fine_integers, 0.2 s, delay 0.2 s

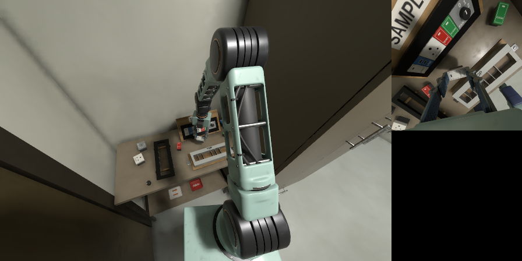R 509 66 87, 0 1 -100, -29 -96 -1, 49. Base. Camera -2 130 725, 66 -4 -75, -7 -100 0
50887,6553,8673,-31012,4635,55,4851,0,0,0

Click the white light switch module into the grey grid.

45662,8200,11474,-28942,12350,221,3934,-31,13,1
